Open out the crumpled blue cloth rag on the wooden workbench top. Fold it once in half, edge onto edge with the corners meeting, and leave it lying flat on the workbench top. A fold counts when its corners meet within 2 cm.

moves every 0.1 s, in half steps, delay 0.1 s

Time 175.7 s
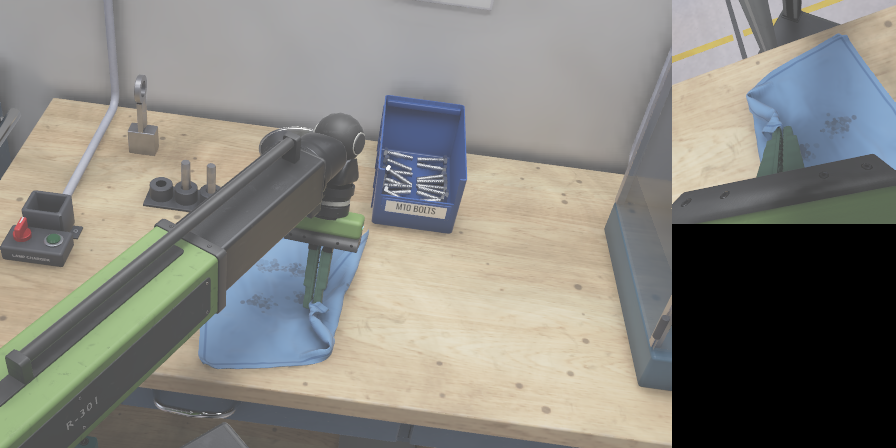C540 R516741480493592462402501519002e508680484

hold
hold
R500500500498498497500
R498496501495496489500
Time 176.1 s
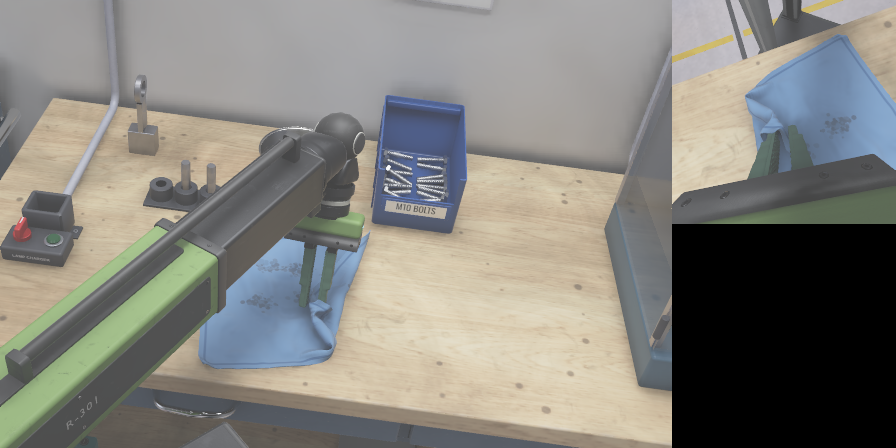C540 R516741480493592462402501519015e508679484

R496492501491492477500
R496488501489488468500
R496484501492484461500
R497482502495482459500
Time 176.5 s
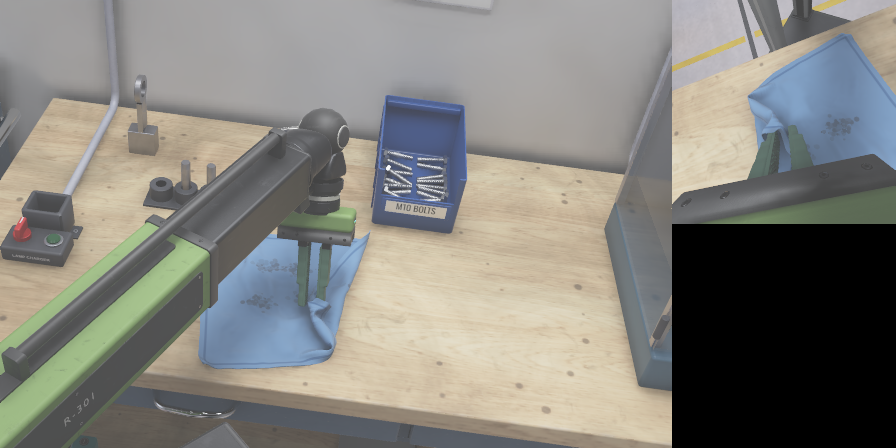C540 R516740480504591459402512515015e501679486

R497476502494480460505
R497470502490476465500
R497466502482474476509
R500464503473472487500
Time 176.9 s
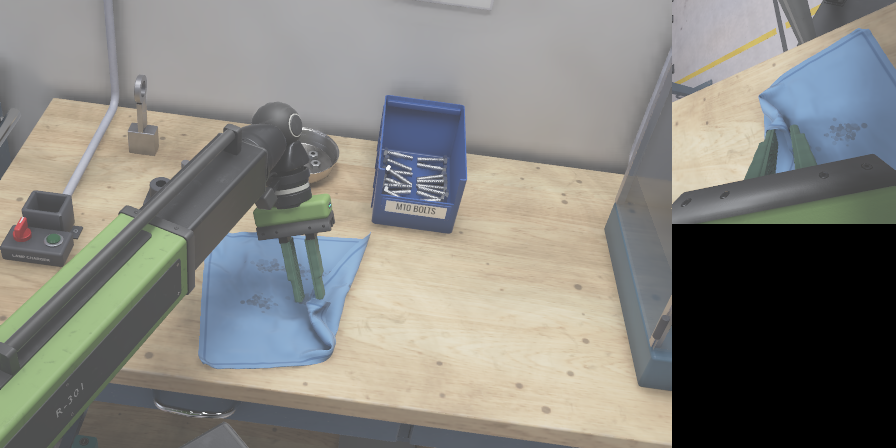C540 R515737480529586457406534504020e486679486

R502466503470470499500
R507474503470468507500
R509482499473466514500
R510492497478464518500
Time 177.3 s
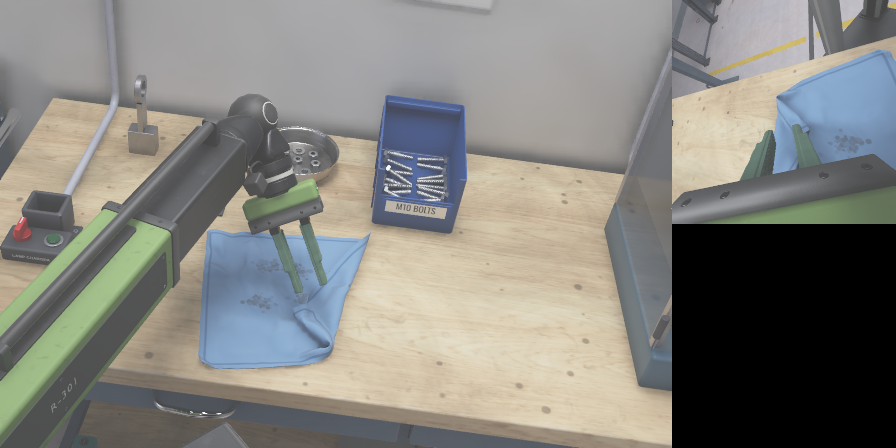C540 R516731481540577451409536482027e480679490

R512498496482464523500
R514504495483466525500
R514506495488470524500
R510508497491476519500
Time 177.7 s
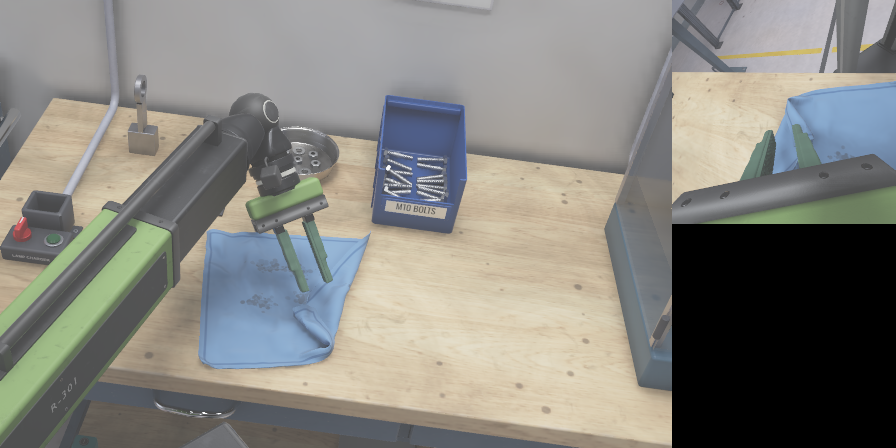C540 R518730480541576450411522460027e481679490

R506506498495484514500
hold
hold
hold
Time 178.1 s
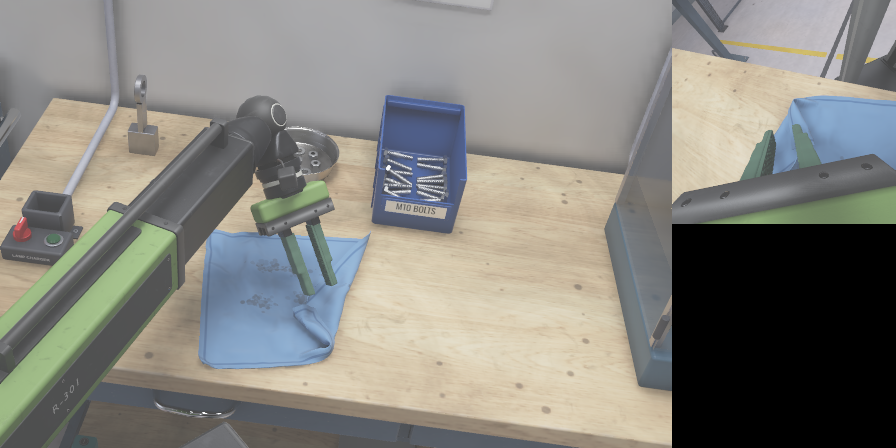C540 R519731480540578452415512449027e483679489

hold
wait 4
R501512504504494509500
R503526508508486519500
R504536509513480528500
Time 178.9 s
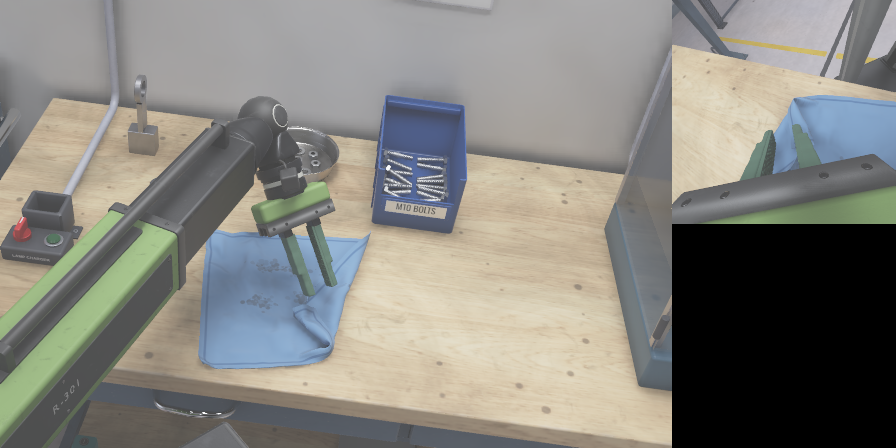C540 R519732480539579453415510448027e483679489

R501540509515478531500
R500542507519480530500
R498540504525486528500
R494538499530492528500
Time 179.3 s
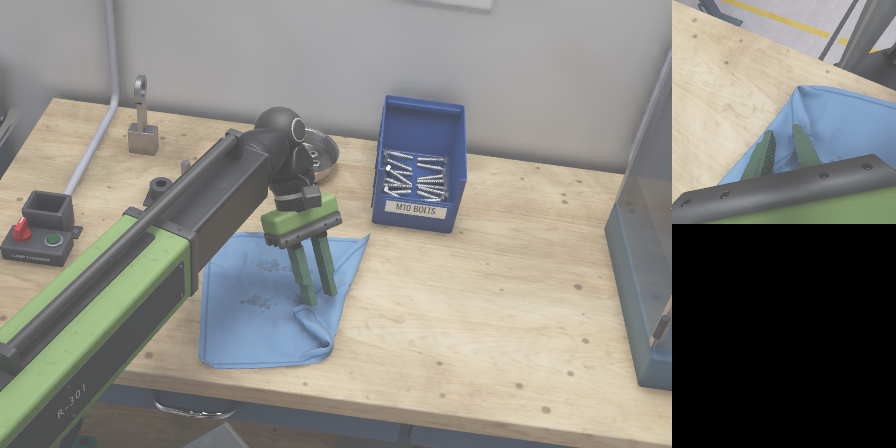C540 R520739481529589465421501438027e488679483

R492534496533496528500
R492526496528498524500
R495518496523500518491
R496510498513500511500
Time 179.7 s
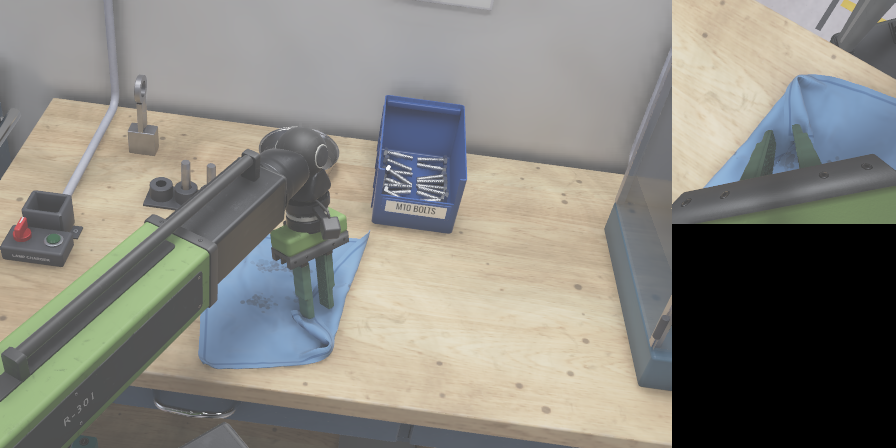C540 R518744481515597481423500436026e495679473

R497504500506498505491
hold
R501500502501498502495
R501500502500498500495
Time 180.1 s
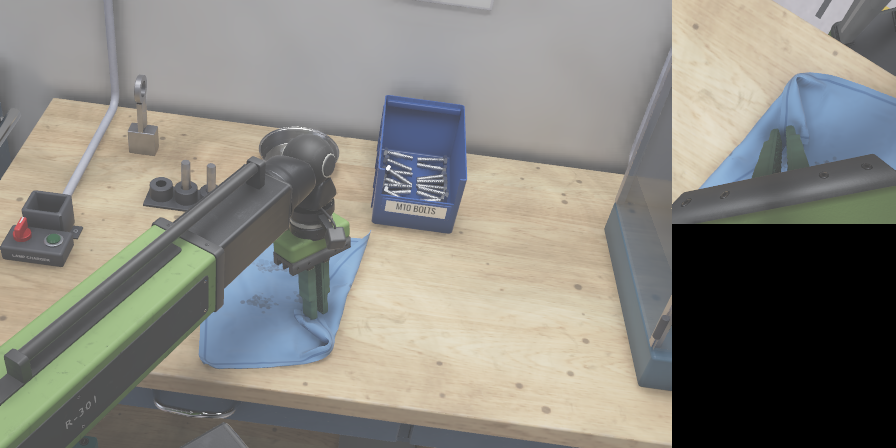C540 R518745480512598485423500436003e497679469

R500500500500498500500
R500500500
hold
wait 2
R500496500494500495507
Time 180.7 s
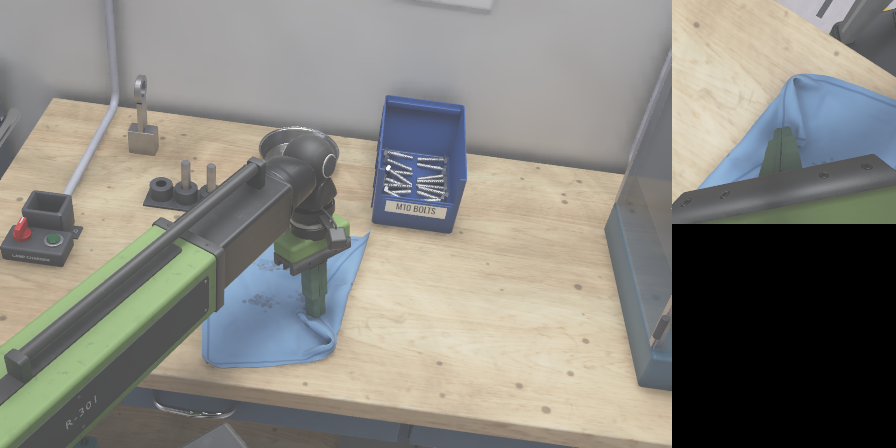C540 R518745480512598486424500435000e497679469

R501492502489498491514
R501486502482498486500
R501482502477498482509
R504476502475498479500
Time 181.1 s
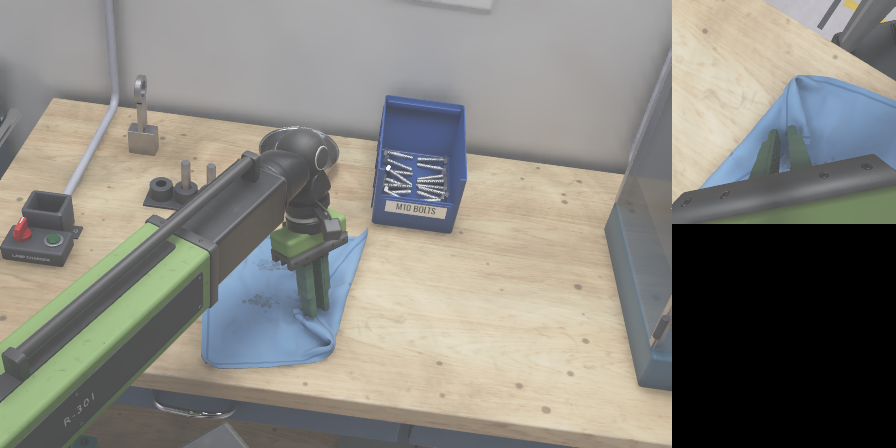C540 R518744481517596479425499434021e495679472

R504472505475498479505
R504474505478500484500
R502478503485500489500
R503486500491500494500
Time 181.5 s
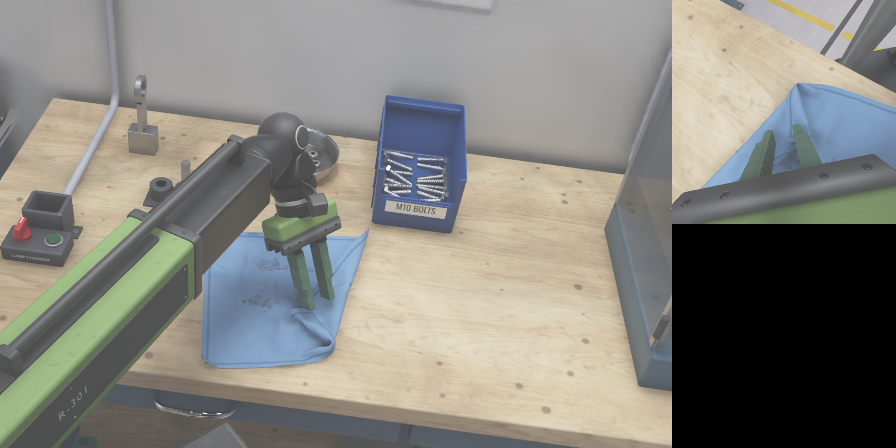C540 R519740481528590467425499434028e489680480

hold
hold
hold
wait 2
R497510500506498508500
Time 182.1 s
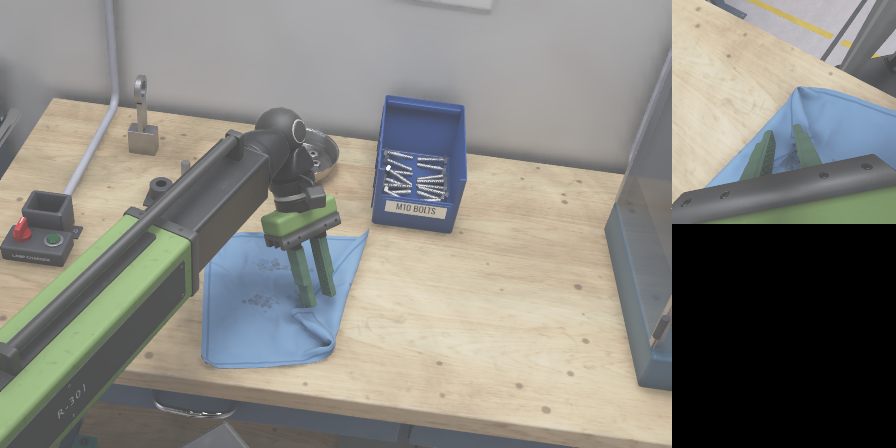C540 R519739481530589464425498434028e489679483

R494520499510498517500
R494528499516498525500
R496528498520498528500
R496526498523498525500
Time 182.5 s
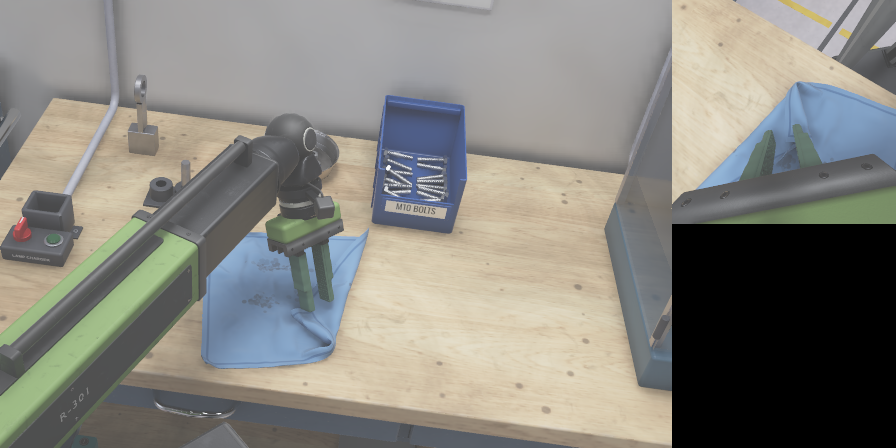C540 R518742481521593470426495433028e492679480

R497522500525498524500
R497516500522500521500
R498512501518500514492
R500506503511500509500
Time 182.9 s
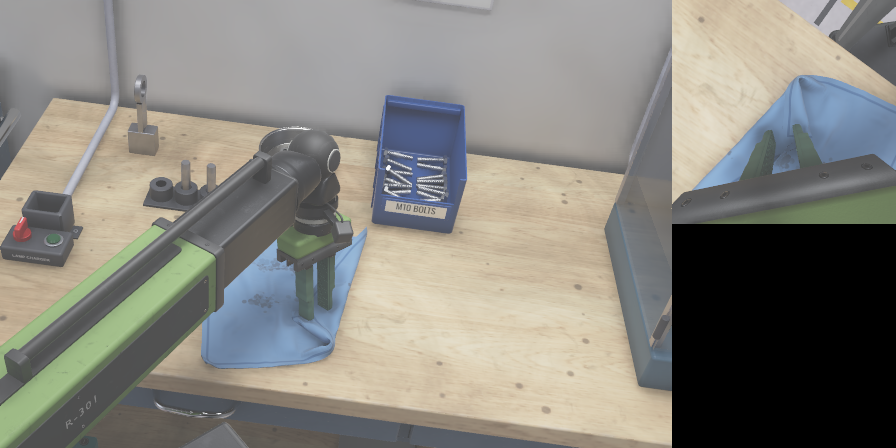C540 R518745481508598483427494432028e499679472

R502502503506500505490
R504502505
R505502506498498501493
R507502507
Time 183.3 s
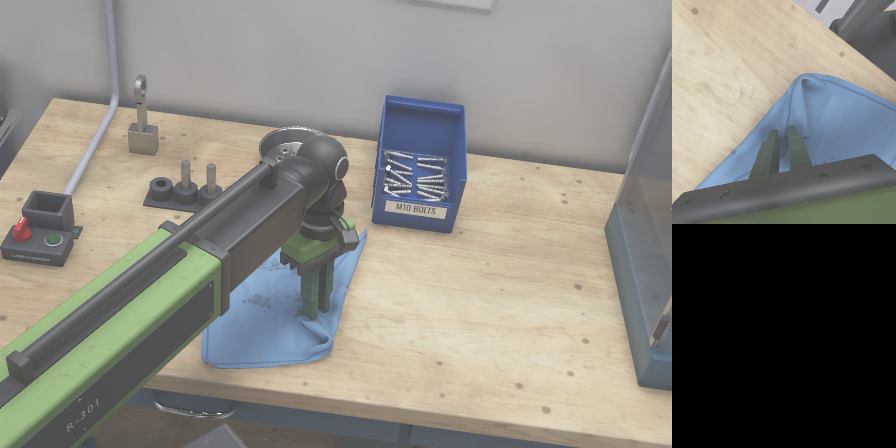C540 R518746481505599487428495431008e501679469

R507500507
R509502509500498500500
R510502510
hold
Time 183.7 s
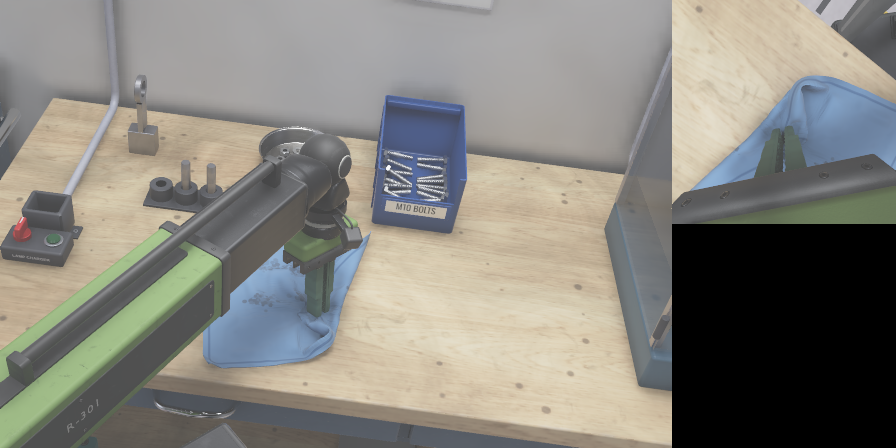C540 R519746482505599486428494431006e502679470

hold
R504500505499500498500
hold
hold
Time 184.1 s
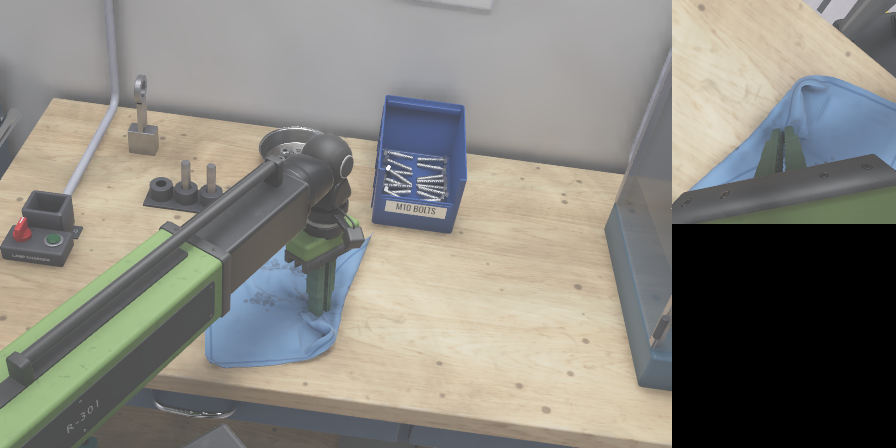C540 R520746482505599487429494430006e503679471

hold
hold
R503498500496500491500
R504494499490502483500
R503488498481506477500
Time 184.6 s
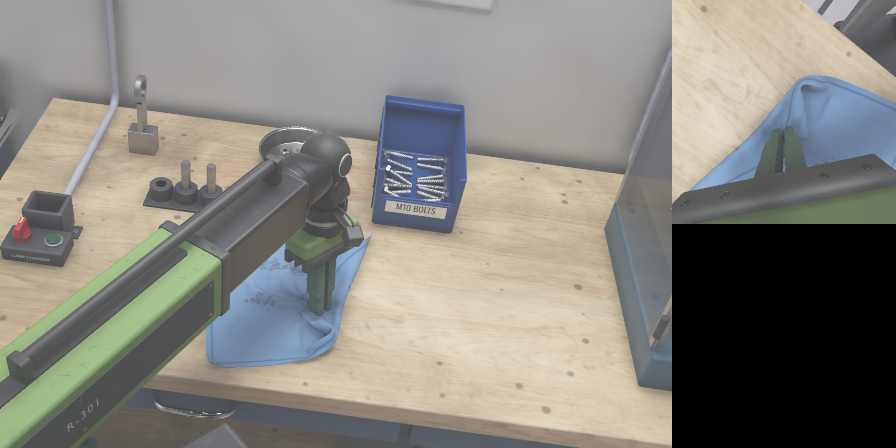C540 R520745483507599486429495430006e502679471

R505480494474508474495
R505472494470512472500
R507466493468512473500
R509460491470514472500
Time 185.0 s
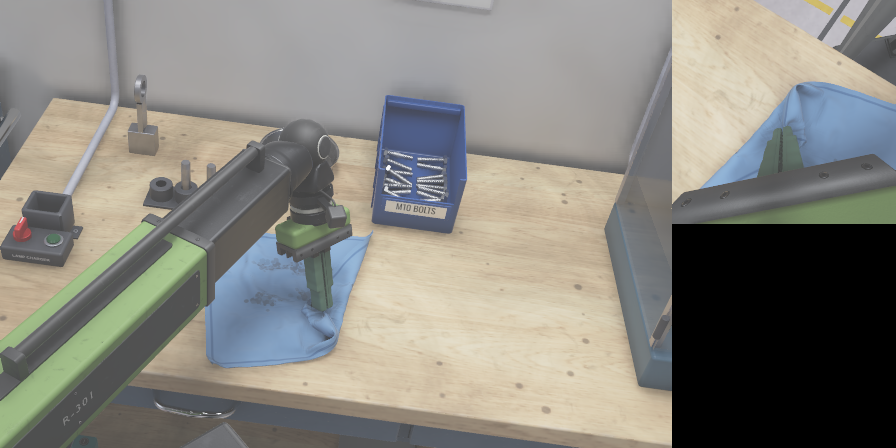C540 R521742482520594471425496435001e496679478

R509456489472516471500
R511454487473518470500
R509452486476518470500
R509460489481516474500
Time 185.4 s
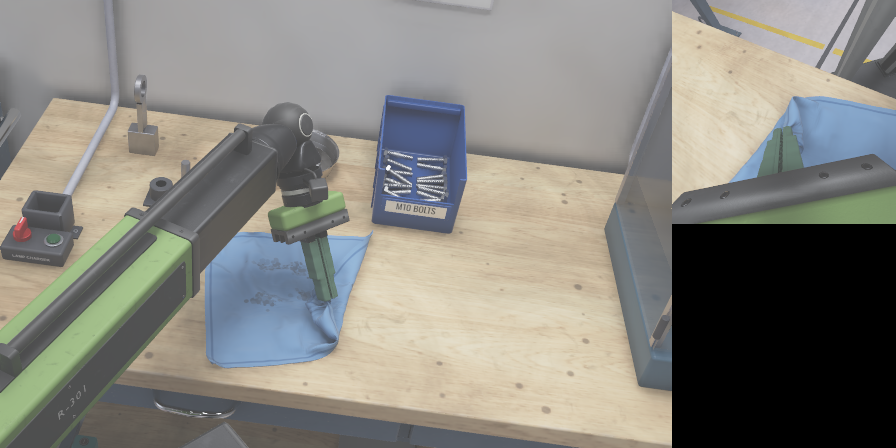C540 R522735480531583455418499442001e491679487

R506468491488512479500
R504480495
hold
hold
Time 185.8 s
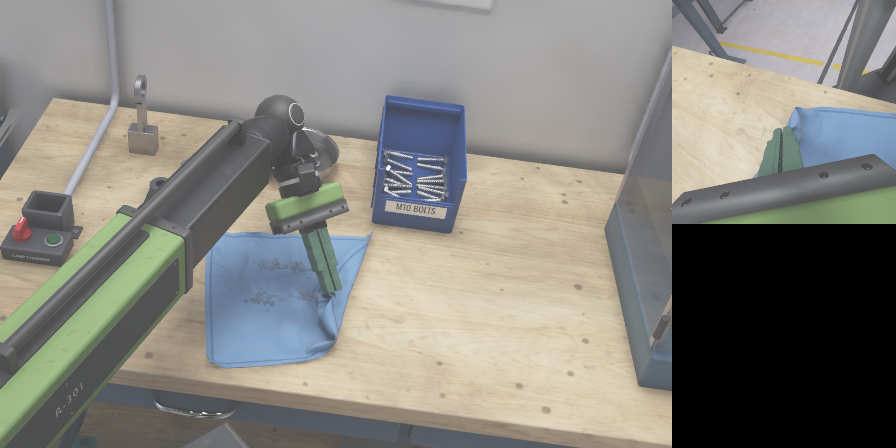C540 R523731478537576447415505448001e488679491

hold
R508498494501508494500
R515496487505516489500
R524494478509524481500
R530496473512530476500
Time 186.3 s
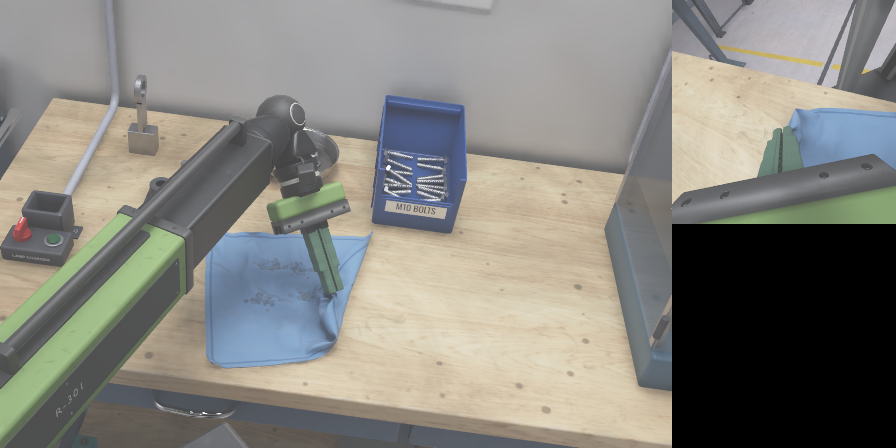C540 R524730477537576446413507451001e489679491

R531498471517532475500
R531502471520534476500
R531508471521534478500
R532512472523534481500
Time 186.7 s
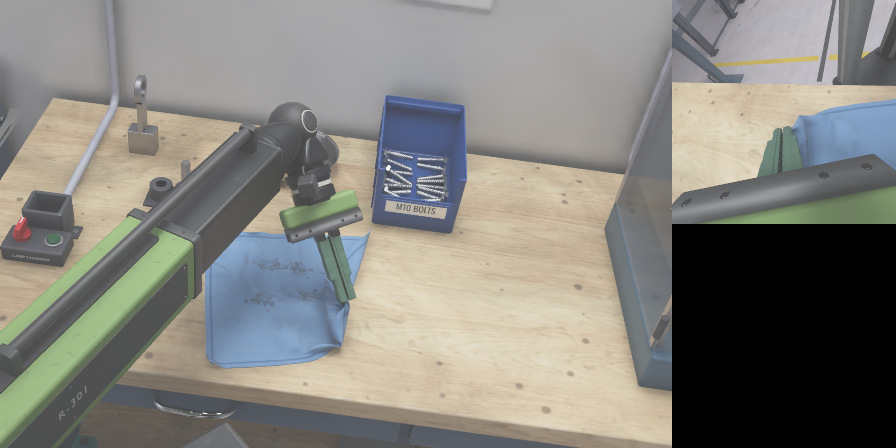C540 R529730473537575446408523468001e493679487

R530520476525534484500
R528524477529532489500
R526530478531532492500
R525532480534532495500
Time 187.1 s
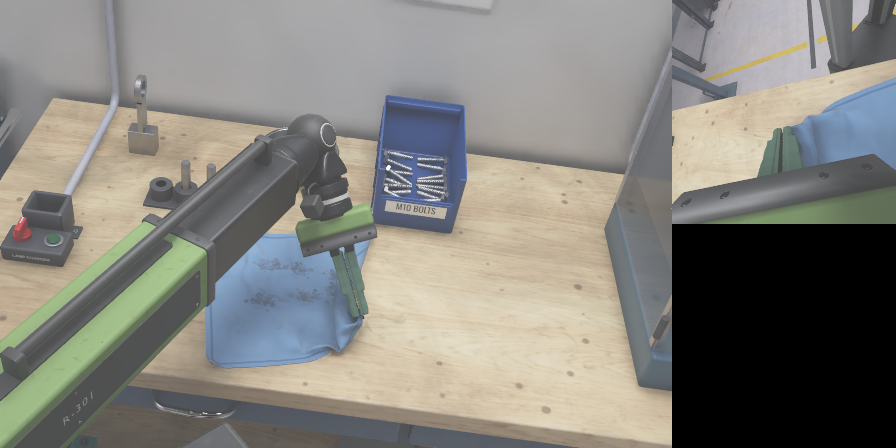C540 R534732469535579449407534488001e499679480

R525534480534532500500
R525534480534530503500
R524534478535530504500
R525532477535528507500
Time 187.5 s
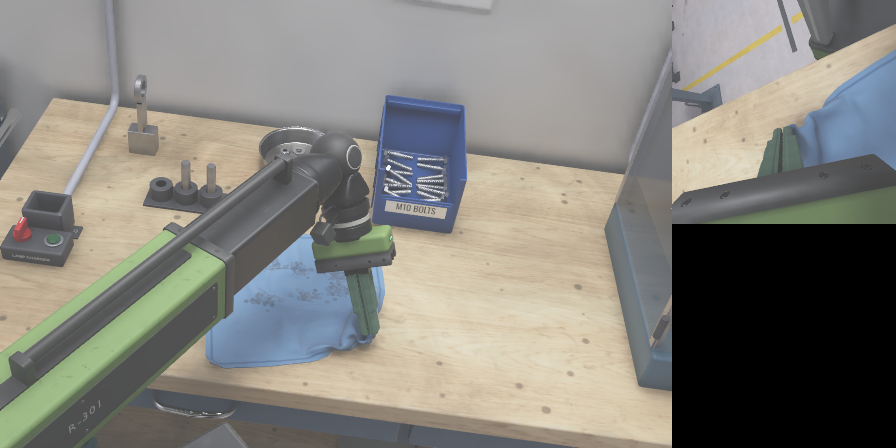C540 R539738465527588460408535515001e507679471

R526530478534528510500
R526526478533526511500
R522518482527522510500
R515512487520516508500
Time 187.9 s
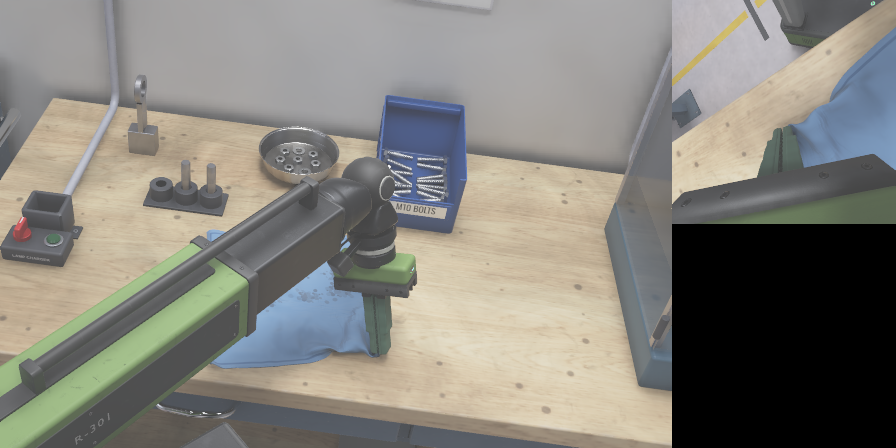C540 R543743461517595475410525536001e516679459

R510506493
R503504498507504503500
hold
R502500499
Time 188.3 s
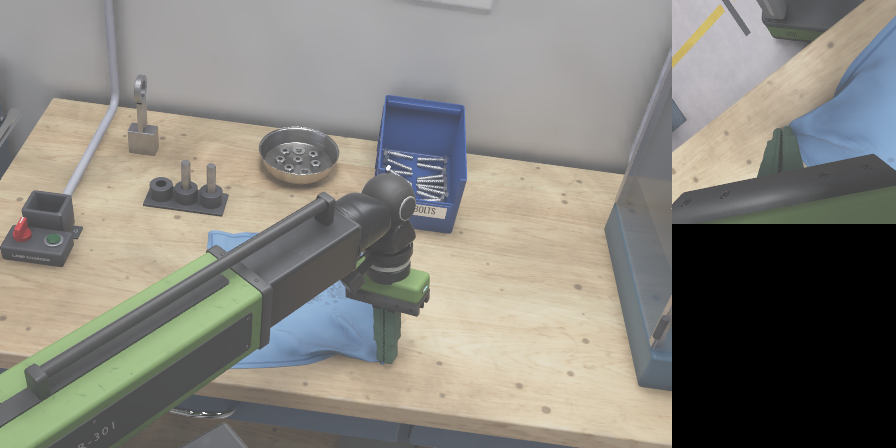C540 R545745459512598483412519545001e520679453

R502500499
hold
hold
R502500499497500500513
hold
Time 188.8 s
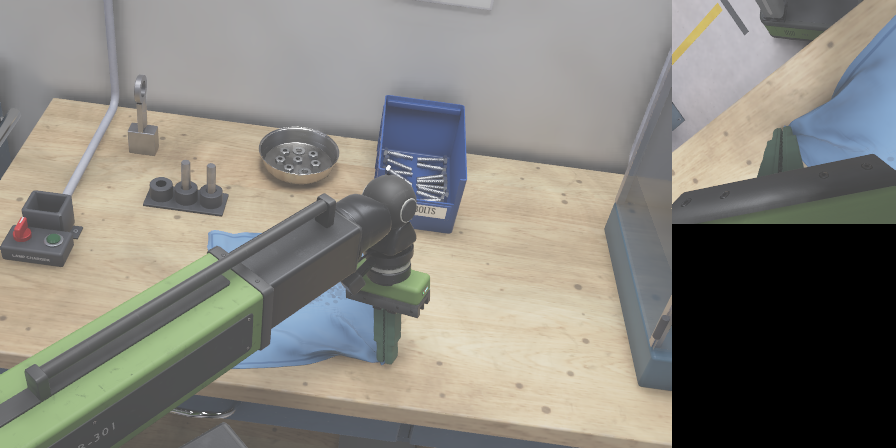C540 R545745459512598484413518545001e520679452

hold
R498498501500498500500
R500498500499496496500
R500494500499494486500
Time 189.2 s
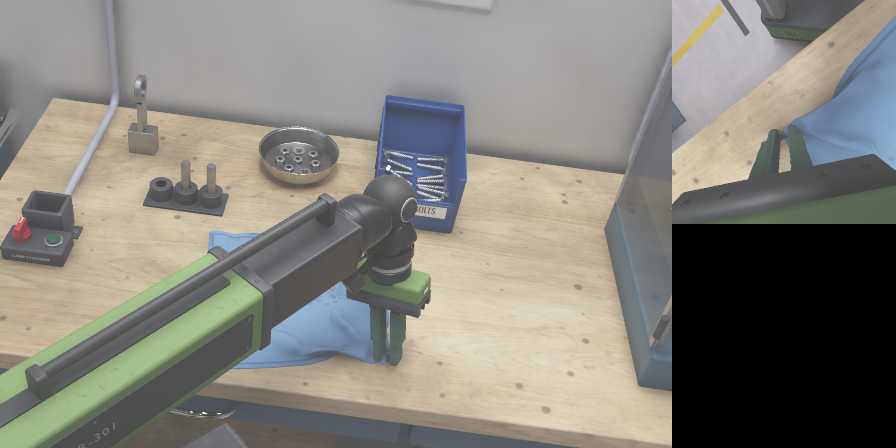C540 R545745459512598483412518545014e520679452

R500488500498490474500
R497482502503486466500
R495476506506480461500
R491470509508474460500
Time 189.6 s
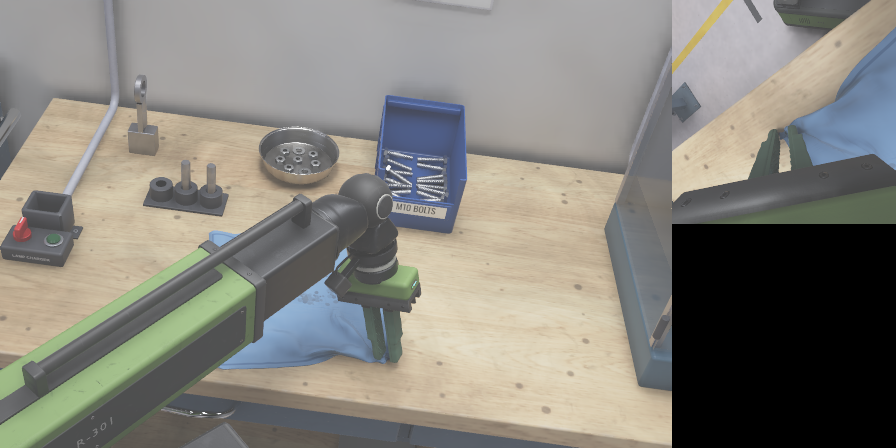C540 R545743459527595485413531539014e513679451

R485466513505470462503
R480464520500466466500
R473464527491466470503
R466464532483464473500
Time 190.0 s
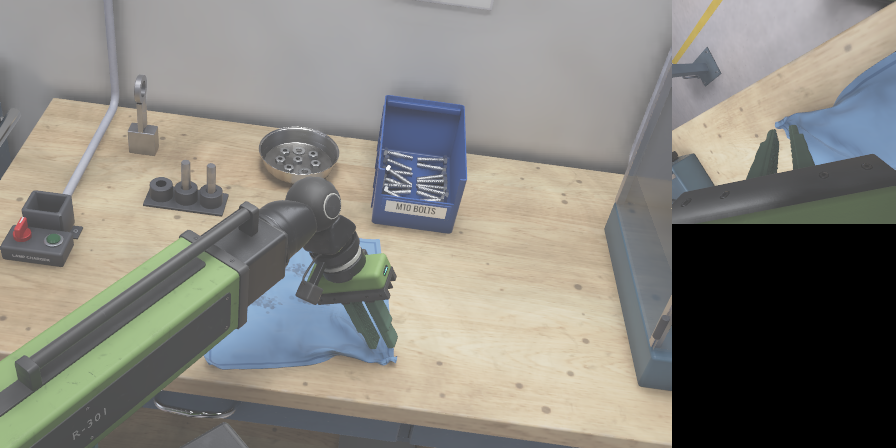C540 R543738462549587493416549525021e497679446

R461468538476464478503
R456472542474464482500
R454476546472464486500
R451480548470464489500
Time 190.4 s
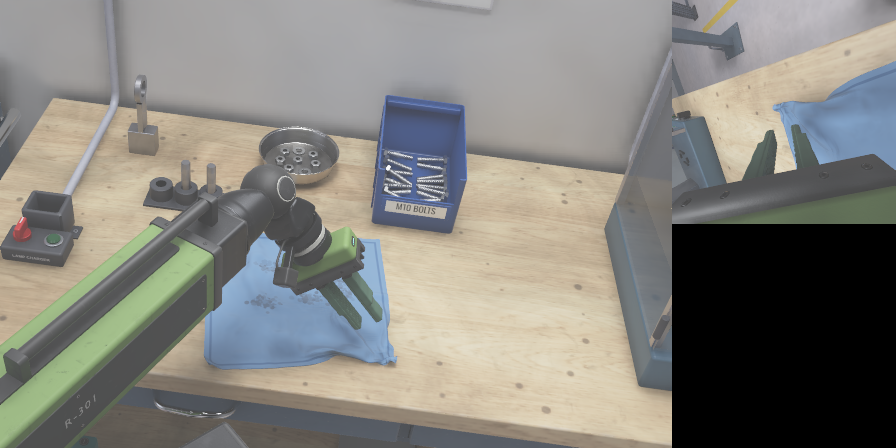C540 R536733468561579494421561501023e484679450

R449482549470464492504
R447486550468464493500
R444490553468464496500
R443494554467462499500
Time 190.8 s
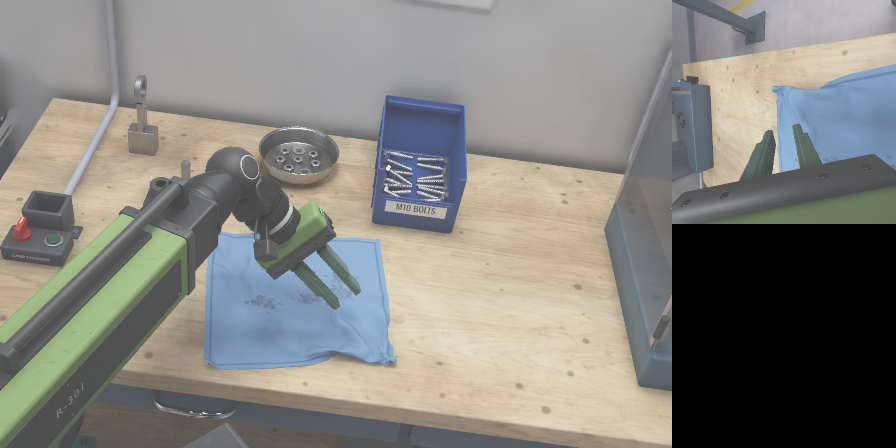C540 R527730476566575494427562473027e474679457

R442496557467464502500
R442498557468464503500
R442500557468464503503
R441502555469464505500
